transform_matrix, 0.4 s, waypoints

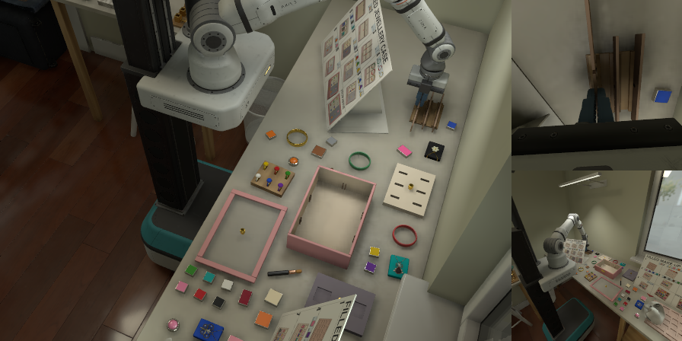R 616 310 45, -1 -1 -100, 100 1 -1, 3. Base. Camera 608 -993 1279, -24 55 -80, 92 39 0
matrix: -0.009 1.000 -0.008 0.616 1.000 0.009 -0.007 0.310 -0.007 -0.008 -1.000 0.045; gripper: 0.003
base: 0.000 0.000 0.000

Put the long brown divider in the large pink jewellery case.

matrix: -0.029 1.000 -0.004 0.626 1.000 0.029 -0.006 0.256 -0.006 -0.004 -1.000 0.119; gripper: 0.000
